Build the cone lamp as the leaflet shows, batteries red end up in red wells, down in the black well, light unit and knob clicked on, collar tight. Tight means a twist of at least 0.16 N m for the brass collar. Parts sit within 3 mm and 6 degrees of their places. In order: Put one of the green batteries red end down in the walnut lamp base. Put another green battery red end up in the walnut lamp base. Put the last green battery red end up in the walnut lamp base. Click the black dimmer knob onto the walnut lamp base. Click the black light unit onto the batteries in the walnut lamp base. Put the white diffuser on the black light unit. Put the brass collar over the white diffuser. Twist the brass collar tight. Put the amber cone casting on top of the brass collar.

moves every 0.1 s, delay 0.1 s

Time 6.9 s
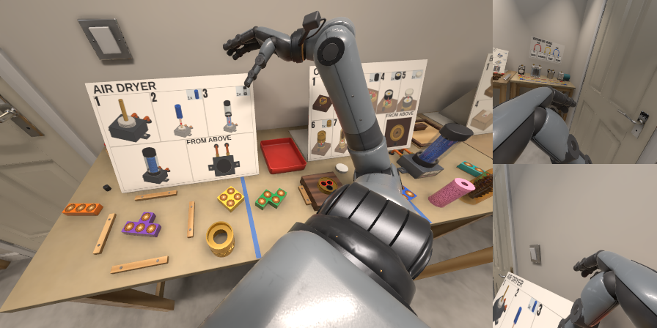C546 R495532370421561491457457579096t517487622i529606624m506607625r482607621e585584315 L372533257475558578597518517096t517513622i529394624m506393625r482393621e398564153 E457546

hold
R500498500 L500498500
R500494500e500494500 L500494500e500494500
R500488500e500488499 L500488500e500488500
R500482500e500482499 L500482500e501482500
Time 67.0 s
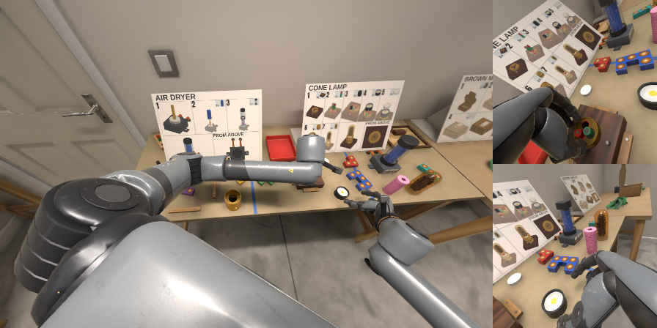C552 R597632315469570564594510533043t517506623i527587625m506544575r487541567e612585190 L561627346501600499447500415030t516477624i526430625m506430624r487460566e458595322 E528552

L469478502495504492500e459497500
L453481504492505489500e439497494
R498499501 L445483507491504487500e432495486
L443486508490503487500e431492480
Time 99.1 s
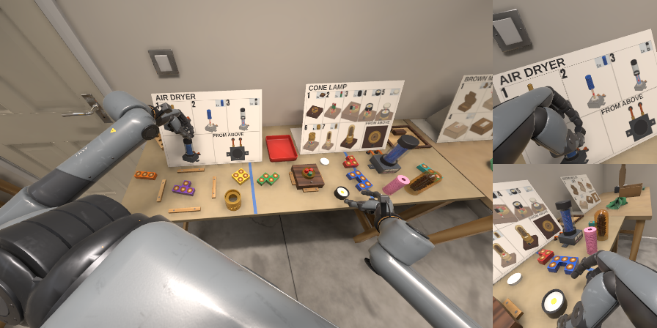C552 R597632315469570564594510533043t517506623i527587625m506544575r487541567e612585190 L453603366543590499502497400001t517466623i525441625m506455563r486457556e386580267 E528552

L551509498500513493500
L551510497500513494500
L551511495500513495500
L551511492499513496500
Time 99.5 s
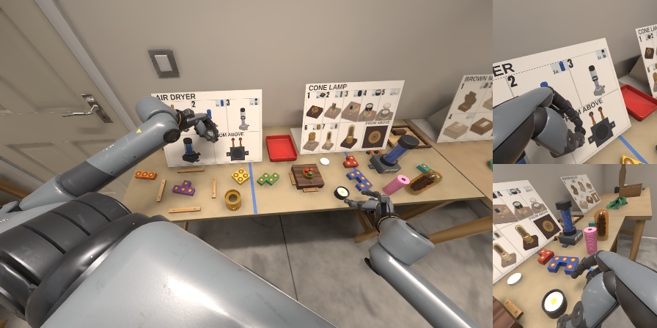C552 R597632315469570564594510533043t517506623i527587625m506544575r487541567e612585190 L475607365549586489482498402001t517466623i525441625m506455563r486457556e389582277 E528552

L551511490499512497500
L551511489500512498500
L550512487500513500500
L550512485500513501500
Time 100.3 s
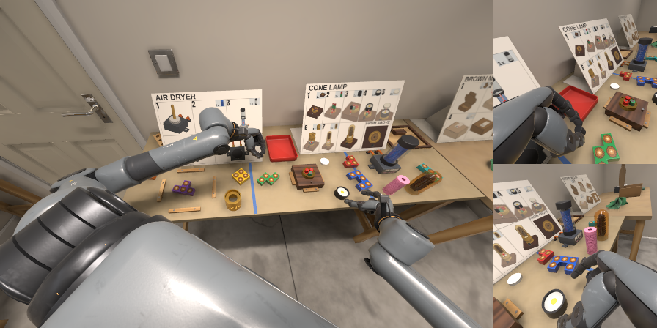C552 R597632315469570564594510533043t517506623i527587625m506544575r487541567e612585190 L518616351538588473447497415001t517466623i525441625m506455563r486457556e407588303 E528552

L551509482506512507500
L550509481507512508500
L551509481508511509500
L551510481509510509500
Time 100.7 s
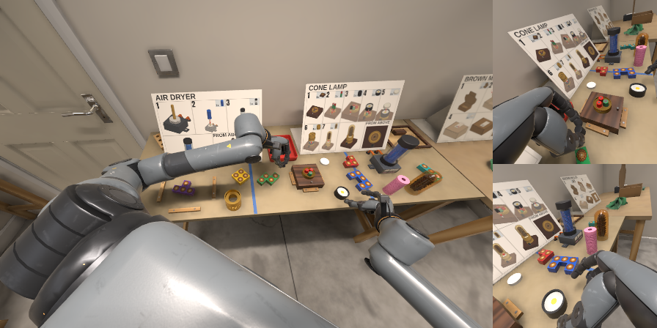C552 R597632315469570564594510533043t517506623i527587625m506544575r487541567e612585190 L539620343522595476433497426001t517466623i525441625m506455563r486457556e426593315 E528552

L550510482509510509500
L549511483510509510500
L542511486510507508500
L532511490508505506500
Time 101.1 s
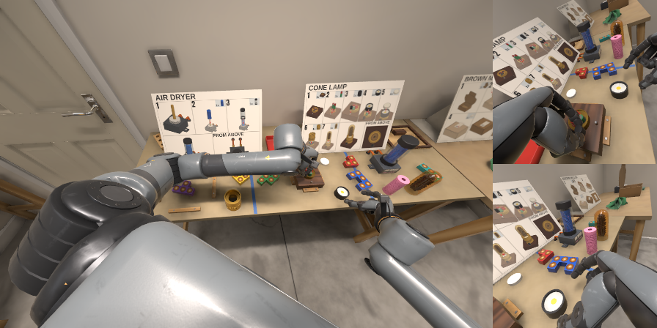C552 R597632315469570564594510533043t517506623i527587625m506544575r487541567e612585190 L559625337506599488424497435001t517466623i525441625m506455563r486457556e448595321 E528552

L519511494505503504500
L508510497
L501508500
hold
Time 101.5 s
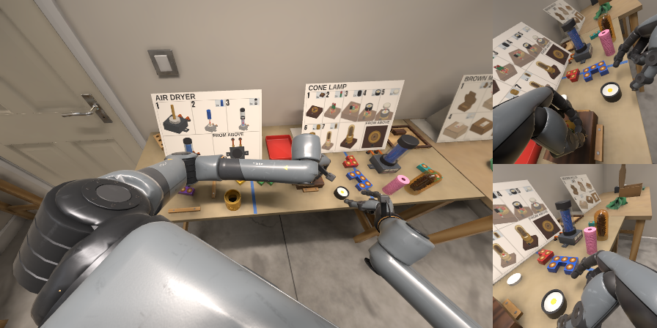C552 R597632315469570564594510533043t517506623i527587625m506544575r487541567e612585190 L564630335502600492423497437001t517466623i525441625m506455563r486457556e454596321 E528552

hold
hold
L500500500
L499502500
L498504500
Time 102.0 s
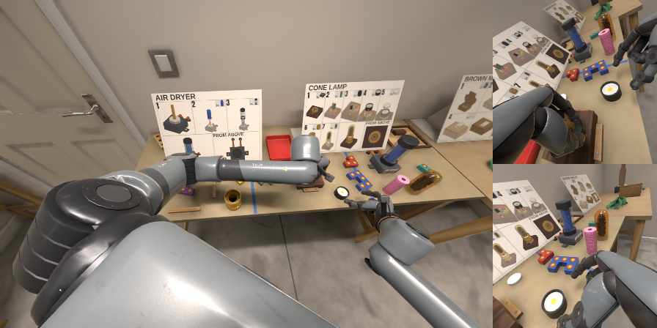C552 R597632315469570564594510533043t517506623i527587625m506544575r487541567e612585190 L564630335503600492423497437001t517466623i525441625m506455563r486457556e454596321 E528552

L498504500
L499504500
L500505500
L501505500t502491498i499511496
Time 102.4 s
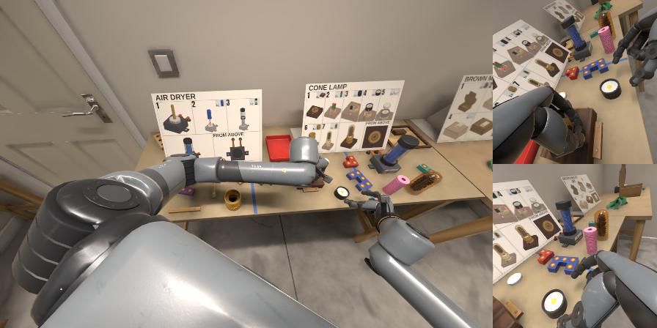C552 R597632315469570564594510533043t517506623i527587625m506544575r487541567e612585190 L564632336503600492423497437001t517466623i525441625m506455563r486457556e453596321 E528552

L500506500
L500505500
hold
hold
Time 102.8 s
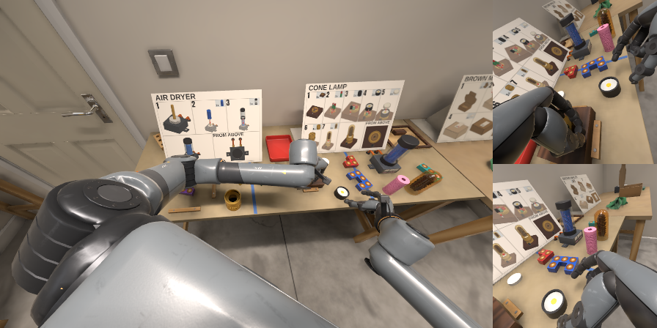C552 R597632315469570564594510533043t517506623i527587625m506544575r487541567e612585190 L564634335503600492423497437002t516466624i525441625m506455563r486457556e453597320 E528552

hold
Lt503482494i498517493m500500501r500500501
L499501500t505473489i498526487
Lt505472488
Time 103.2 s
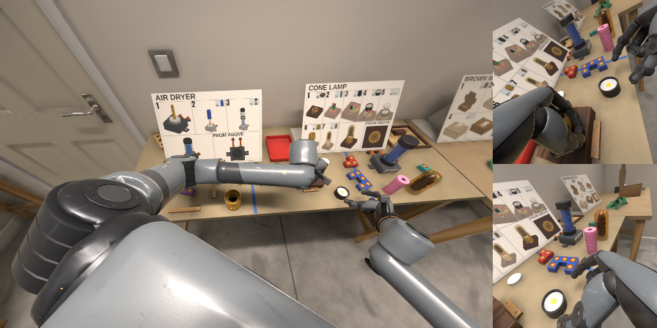C552 R597632315469570564594510533043t517506623i527587625m506544575r487541567e612585190 L564634335503600492423497437000t515465623i524442624m506455564r486457557e453597320 E528552

L500503500i498527486
L500504500m500500499r500500499
L499506500t508474489
L499508501
